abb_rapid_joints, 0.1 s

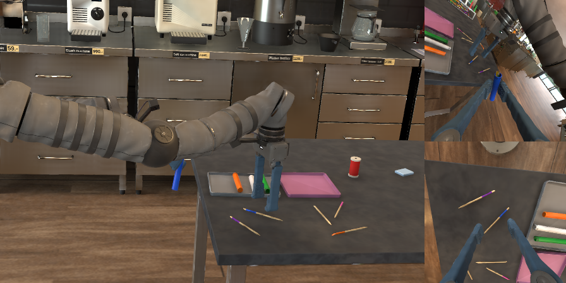R joints 68 24 -38 43 89 -126 64, 699 -370 47, 0 -1 -100, 25 97 -1, 60. L joints 52 15 -70 99 58 -37 51, 530 -221 119, 32 -89 -32, -71 -45 53, 14. Camera -271 -1370 699, 58 74 -35, 80 -60 7
T_ROB_R: MoveAbsJ [68.5,24.4,-38.2,43.4,89.3,-126.2,64.2], vmax, fine, tool0;
T_ROB_R: g_MoveTo 60.3;
T_ROB_L: MoveAbsJ [52.5,15.2,-69.9,99.5,57.6,-36.6,50.7], vmax, fine, tool0;
T_ROB_L: g_MoveTo 13.5;

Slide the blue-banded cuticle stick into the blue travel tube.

T_ROB_R: MoveAbsJ [68.3,24.3,-38.1,42.7,88.9,-125.3,66.0], vmax, fine, tool0;
T_ROB_L: MoveAbsJ [52.5,15.2,-69.9,99.4,57.6,-36.5,50.7], vmax, fine, tool0;
T_ROB_L: g_MoveTo 0.2;
